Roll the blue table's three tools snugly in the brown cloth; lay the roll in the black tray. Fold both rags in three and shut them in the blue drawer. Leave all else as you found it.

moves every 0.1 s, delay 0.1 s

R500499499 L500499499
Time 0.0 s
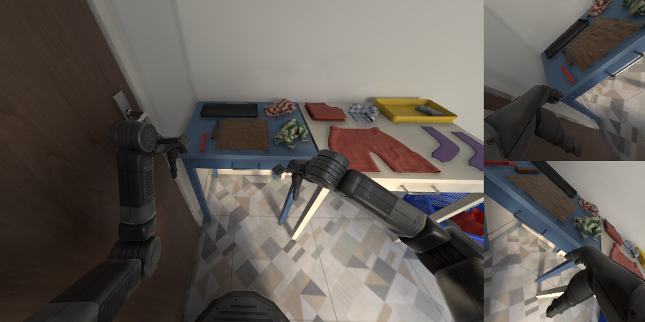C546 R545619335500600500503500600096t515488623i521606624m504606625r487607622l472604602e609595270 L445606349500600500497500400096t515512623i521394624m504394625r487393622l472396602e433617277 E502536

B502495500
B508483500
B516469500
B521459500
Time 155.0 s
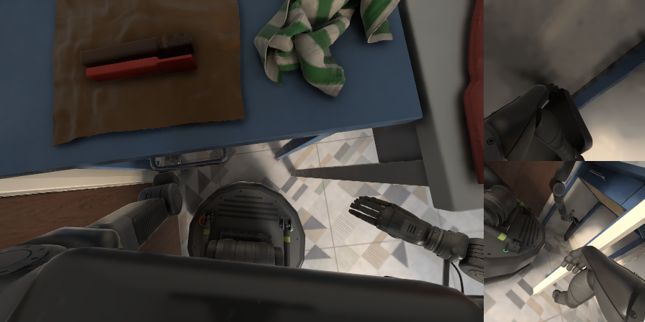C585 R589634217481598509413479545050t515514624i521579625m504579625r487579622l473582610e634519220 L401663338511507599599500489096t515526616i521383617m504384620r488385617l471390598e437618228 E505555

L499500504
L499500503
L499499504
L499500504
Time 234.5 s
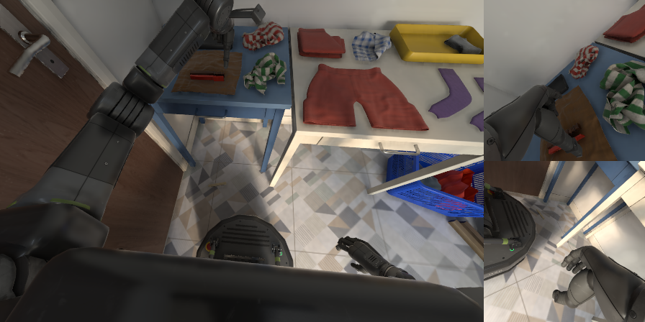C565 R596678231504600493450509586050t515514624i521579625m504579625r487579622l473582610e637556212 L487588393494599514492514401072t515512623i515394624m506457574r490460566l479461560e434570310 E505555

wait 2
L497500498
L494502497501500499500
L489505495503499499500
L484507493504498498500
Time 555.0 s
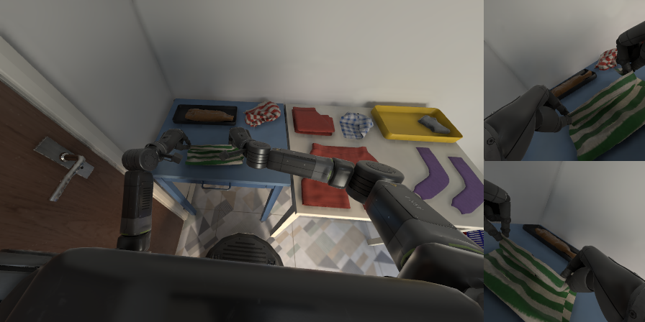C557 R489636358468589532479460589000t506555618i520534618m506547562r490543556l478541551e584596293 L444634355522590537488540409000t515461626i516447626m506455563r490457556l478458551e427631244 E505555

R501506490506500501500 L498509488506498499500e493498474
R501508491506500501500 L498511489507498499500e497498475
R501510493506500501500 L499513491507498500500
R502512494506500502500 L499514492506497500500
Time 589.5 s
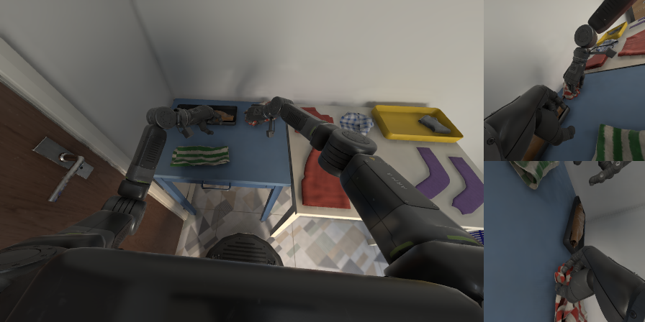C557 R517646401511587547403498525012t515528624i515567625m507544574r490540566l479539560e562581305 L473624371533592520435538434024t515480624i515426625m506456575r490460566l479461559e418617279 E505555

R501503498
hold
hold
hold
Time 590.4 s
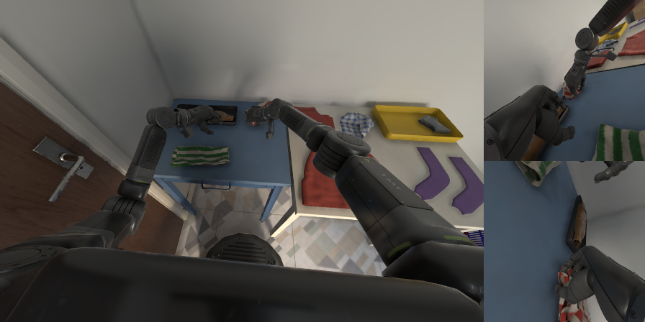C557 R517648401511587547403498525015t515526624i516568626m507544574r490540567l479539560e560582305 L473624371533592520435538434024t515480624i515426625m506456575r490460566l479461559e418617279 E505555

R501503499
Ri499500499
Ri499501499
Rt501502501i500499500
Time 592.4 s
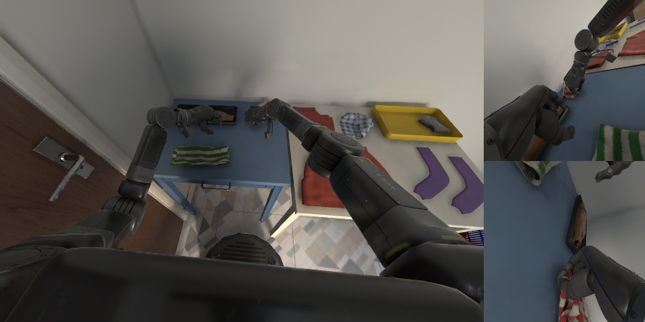C557 R516649402511587548403498526000t515539622i517552623m507545563r490541557l478541551e556582305 L473624371533592520435538434024t515480624i515426625m506456575r490460566l479461559e418617279 E505555

R499501498
hold
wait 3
R500496497 L500498498
R501491496 L500497496
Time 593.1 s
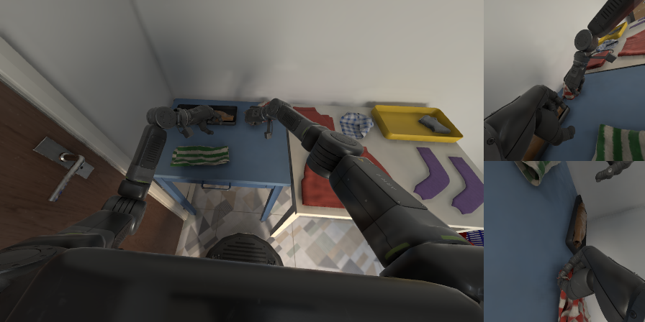C557 R516649402511587547403498526000t515539622i517552623m507545563r490543556l478542551e556582305 L473624371533592520435538434024t515480624i515426625m506456575r490460566l479461559e418617279 E505555

R502487496t505531485i506472484 L500497495
R503485496t503524490i504478489m500500499r499501499 L501497494
R502485496t502517494i502485494m500500498l500501499 L501496494
R503484496500500501500t502514495i502488495 L501496494t500498500i500502500
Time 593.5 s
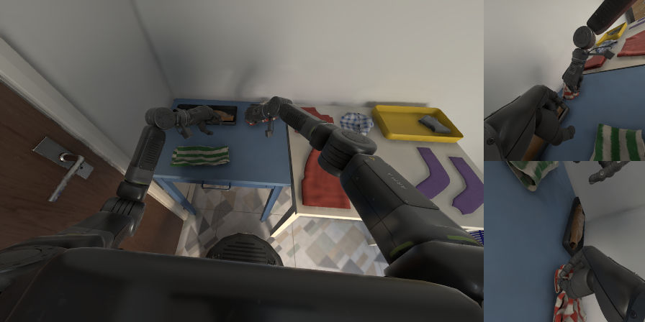C557 R516644400511587547403498525000t515539623i517553624m507545563r490543556l478542551e563580305 L473623369533592520435538434024t515480624i515426625m506456575r490460566l479461559e417617278 E505555

R504481494499503503500t502514495i502487495m499500500 L501495494500500499500t500495500i500504500m500500499
R508477492498505505500 L502494493499499498500t500499500i500501500m500500499
R508474489498506507500m500500501 L503492492499499497500m499500500
R509473489498507507500l500499501 L503493491499499497500m500500501
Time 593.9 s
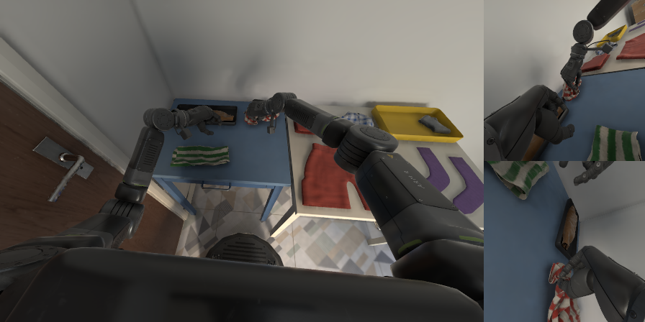C557 R518637398509589546405495530000t514538624i517552624m506545562r490543555l478543550e572577305 L473622367534592520436538433020t515478624i515428625m506456574r490460566l479461559e416618276 E505555

R508474489497507507500e527484497 L503493491
R508473489497507507500e525483497 L503493491499499498500
R508474489497507508500l501500500e524485495 L503492492499499497500
R508474489498507508500 L503493492499499497500
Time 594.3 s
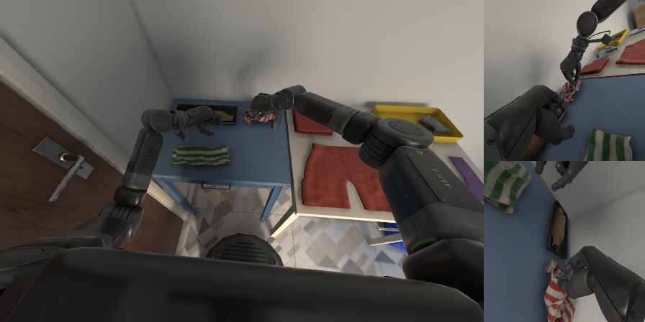C557 R520627394505591542409487539000t514538624i517552624m507545562r489543555l477542551e583571304 L474619364537591519439540432022t515479624i515427625m506457575r490460566l479461559e416618275 E505555

R508474489498507507500 L503493492500499497500
R508474489498507507500 L503493491499499497500
R508473489498507507500 L502493491499500497500
R508474489498507507500 L503492491499500497500t500498500i500502500
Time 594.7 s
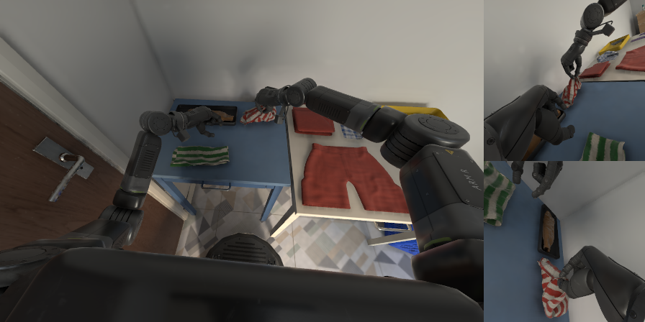C557 R523618390500592539415479548000t514538624i517552624m507545562r489543555l478542551e592566301 L475617361541589519441541431022t515479624i515427625m506457575r490460566l479461559e416619273 E505555

R506475489498508508500 L503493493499499497500t500496500i500504500m500500499
R504477489498509508500 L504493493499499497500t501486497i501514497m500500497r500499498l500500498
R503478490498510509500e514492493 L505493493499499497500t500499500i500502500m500499500r500499500l499500500
R503479489499511509500 L505492493499499497500t501491498i501509498m500500499r500500499l500500499
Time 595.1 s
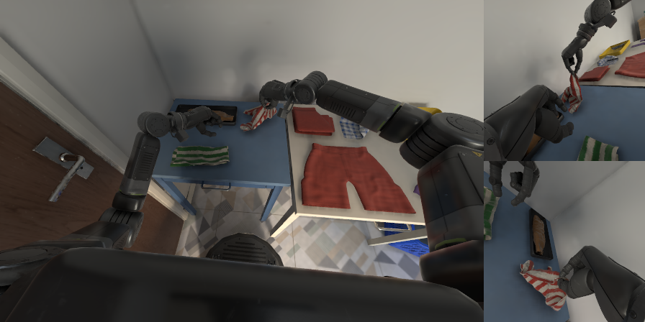C557 R525609386494593537423472557000t514538623i517552624m507545562r489543555l478542551e599563298 L477614359544588518443543429009t516470623i516436624m506457573r490460565l479461559e416620271 E505555

R504480489499511509500 L505492493499499497500t499506501i499494501m500500502r500500501l500500501
R503479489499511509500 L505493494499499497500i499495501
R503479489499510509500 L505493493499499496500
R503479489499510509500 L504493494499499496500t500502501
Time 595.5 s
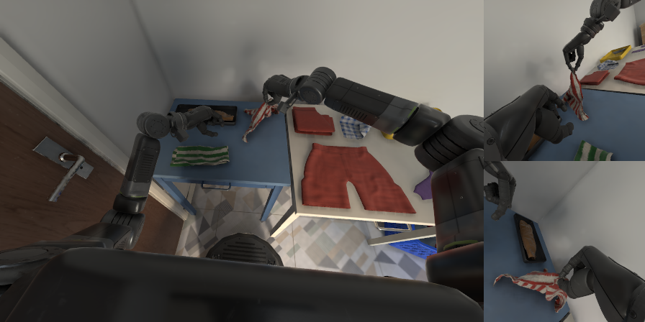C557 R526600382489592538436464568000t514538623i517552624m507545562r489543555l478542551e604562295 L479612356547586518446544428016t515475624i515432625m506456574r490460566l479461559e417621271 E505555

R503479489498510509500 L504493493499499497500
R503479489498511509500 L505493493499499497500
R503479488499511509500 L505493493499499497500
R503480489499511509500 L505493494499499497500
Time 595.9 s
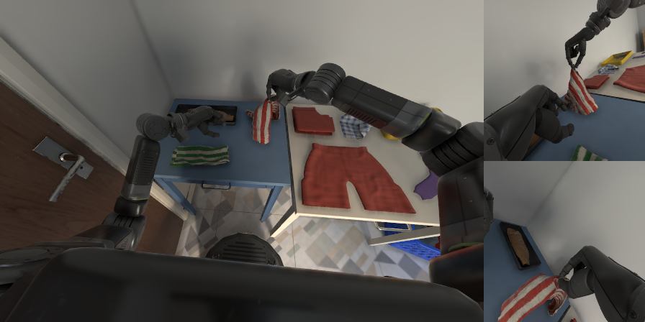C557 R527593378483591538452459577000t514538623i517552624m507545562r489543555l478542551e608563292 L481609354551584517450545427017t515476624i515431625m506456575r490460566l479461559e418622269 E505555

R502479489499510509500 L505493493499500497500
R502480489499510508500 L505493493499500496500t500499500i500501500
R502483490500511508500e503501497 L504494495499499497500
R501487492500512508500 L504494497499499497500
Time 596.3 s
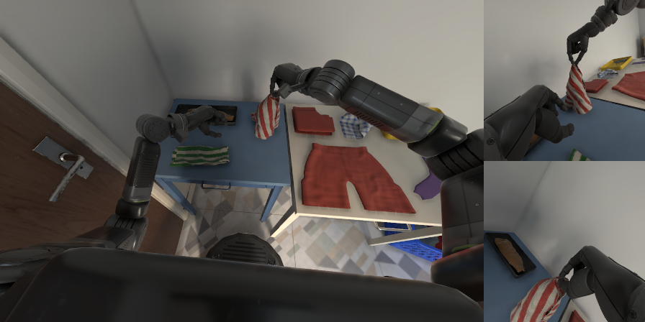C557 R528585375478589540468455583000t514538623i517552624m507545562r489543555l478542551e610565290 L483607352555582516452547426016t515475624i515431625m506456575r490460566l479461559e419623268 E505555

R501489492500512508500 L504494497499500497500
R500489492501511508500 L504494497498500497500
R500489492501511508500 L504494497498500497500
R500489492501511508500 L504495497498500497500
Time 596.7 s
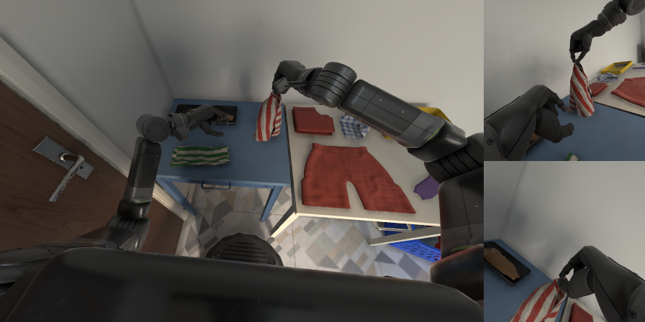C557 R528581372474586544487452587000t514538623i517552624m507545562r489543555l478542551e611567289 L484605351558580515454547424016t515475624i515432625m506456575r490460566l479461559e420623268 E505555

R501489492500512508500 L504494498499500497500
R501490492501511507500 L504494498499500497500
R500493494501508505500 L503496498
hold
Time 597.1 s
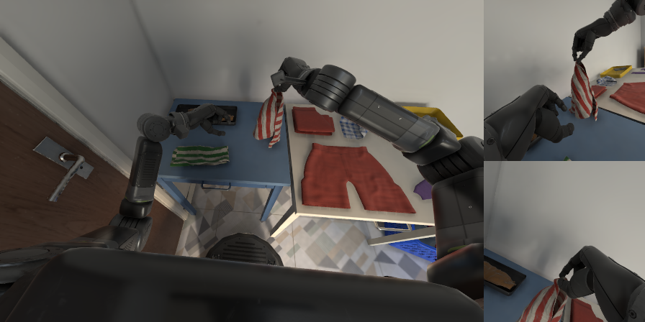C557 R529577370472583549505450587000t514538623i517552624m507545562r489543555l478542551e609570289 L486603350561578513456547423016t515475624i515432625m506456575r490460566l479461559e422624269 E505555

hold
hold
hold
hold
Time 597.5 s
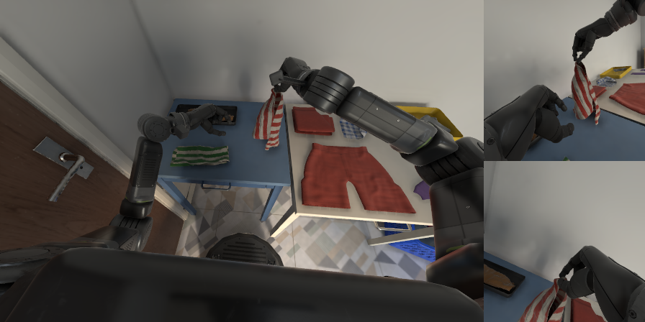C557 R529577369472582550507450587000t514538623i517552624m507545562r489543555l478542551e609571289 L486603350561578513456547423016t515475624i515432625m506456575r490460566l479461559e422624269 E505555

R499499499
hold
hold
hold
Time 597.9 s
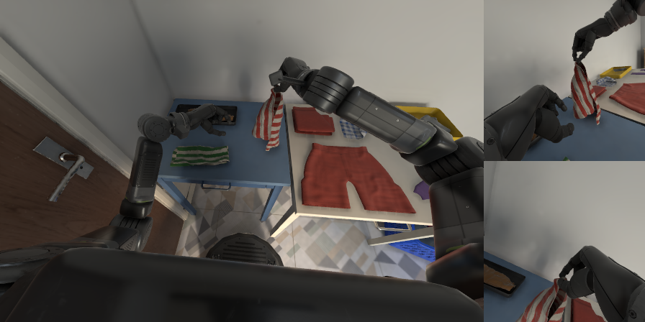C557 R528577369472582550507450587000t514538623i517552624m507545562r489543555l478542551e608571290 L486603350561578513456547423016t515475624i515432625m506456575r490460566l479461559e422624269 E505555

hold
hold
hold
hold
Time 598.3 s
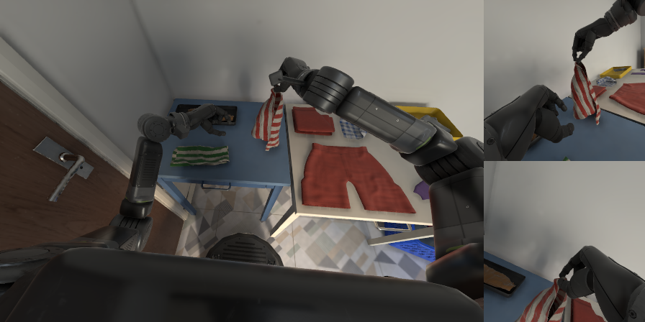C557 R528577369472582550507450587000t514538623i517552624m507545562r489543555l478542551e608571290 L486603350561578513456547423016t515475624i515432625m506456575r490460566l479461559e422624269 E505555

hold
hold
hold
hold
hold
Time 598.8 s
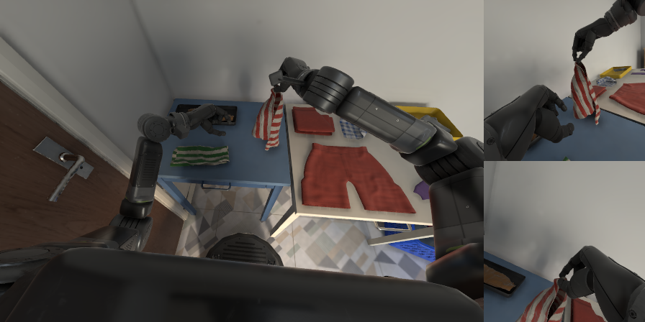C557 R528577369472582550507450587000t514538623i517552624m507545562r489543555l478542551e608571290 L486603350561578513456547423016t515475624i515432625m506456575r490460566l479461559e422624269 E505555

hold
hold
hold
R499496499 L500502501496500496500t500504500i500496500
R499492498 L500505503492500493500
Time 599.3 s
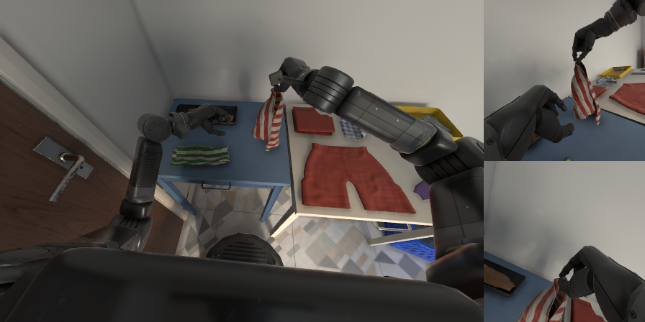C557 R528577369472582549507450587000t514538623i517552624m507545562r489543555l478542551e609571290 L486603350561578513456547423016t515475624i515432625m506456575r490460566l479461559e422624269 E505555

R498490498 L500507505490499490500
R498490498 L500507504490499490500
R499490498 L500507504490500490500e510503499
R500489498 L500507504490500491500
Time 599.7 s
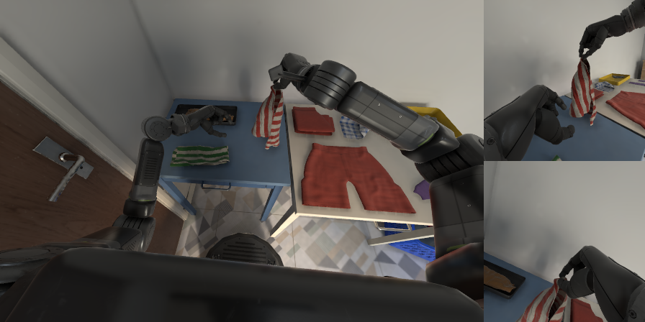C557 R528574369472582549507450587000t514538623i517552624m507545562r489543555l478542551e608569290 L487606352571570503463541417022t515479624i515428625m506456575r490460566l479461559e424624268 E505555

R499490497 L500507504490500491500
R499490497 L500508504490499491500
R499490498 L500508504490499490500
R499490498 L500507504490499490500
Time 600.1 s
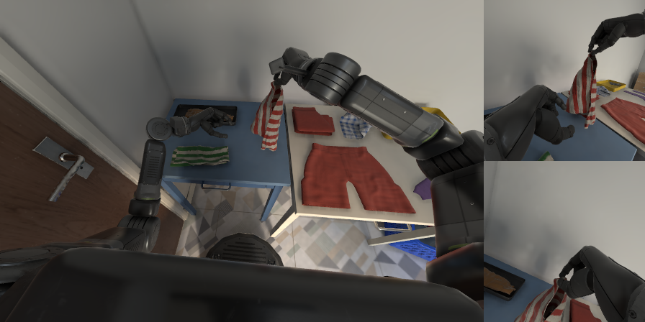C557 R527570369472582550507450587000t514538623i517552624m507545562r489543555l478542551e608568291 L487609354579561494468534412022t515479624i515428625m506456575r490460566l479461559e427625268 E505555

R499490498 L500507504491500490500
R499490497 L500508504491500491500
R499491498e500492502 L503508504491498490500e502501498
R498492498 L505508504491497489500e499502496
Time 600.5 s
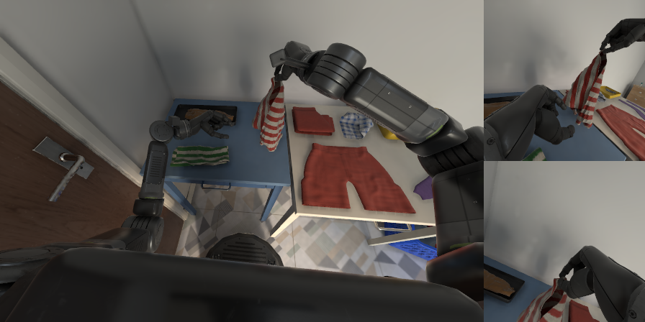C557 R527567368473582549507450587000t514538623i517552624m507545562r489543555l478542551e607566292 L488612355586549488472526408022t515479624i515428625m506456575r490460566l479461559e430626268 E505555

R498492498501499500500 L507509504491497488500e502502495
R498493497 L507510504491497488500e503502496
R499493498501499501500 L507509504491497487500e502502496
R500493498501500501500 L507509504492496488500e504503496
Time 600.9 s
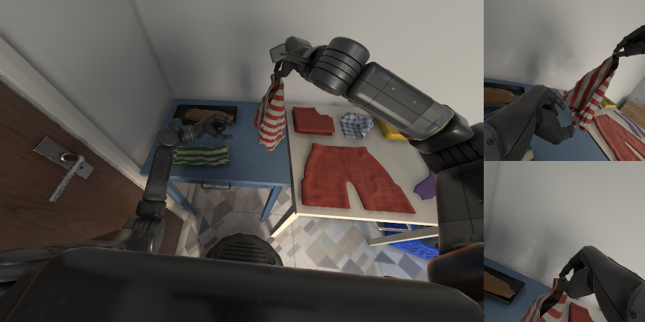C557 R527564368472582550506450586000t514538623i517552624m507545562r489543555l478542551e607564292 L491615357594532486480518404022t515479624i515428625m506456575r490460566l479461559e430627267 E505555

R499492498 L507509504492496488500e504502496
R499492497502500500500 L508509504492497488500e503501497
R498492497 L507509504492497488500e500501498
R499493498501499501500 L507509504491497488500e500501498
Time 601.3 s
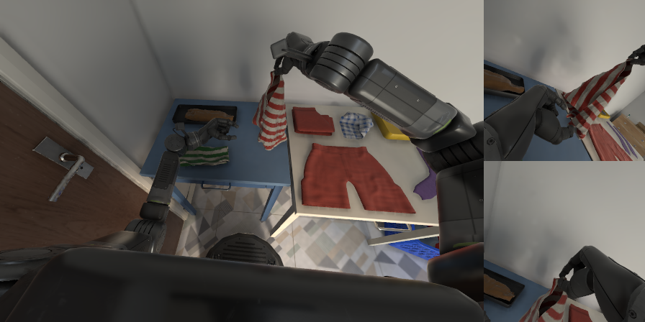C557 R526562367471581551507448585000t514538623i517552624m507545562r489543555l478542551e607563293 L494618359598515488486510401022t515479624i515428625m506456575r490460566l479461559e431627265 E505555

R499492498501499501500 L507509504491496488500e501501498
R499493498 L507509504492497489500e502501498
R499495498501500500500 L505506502495498492500e502501499
R499497498
